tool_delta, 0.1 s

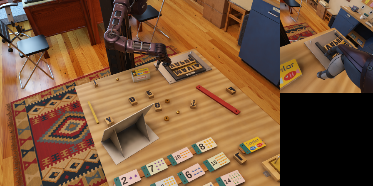R 64 912 1161, -29 95 7, 72 17 68, 54, tips 13 6 105, 20 73 105, 5 72 105, -9 34 55, -18 33 50. Base. Camera 1005, -5 70 72, 100 7 0

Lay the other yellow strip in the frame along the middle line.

R497468503504508527499t500500500i500500500m500500500r500500500l500500500 B500500500
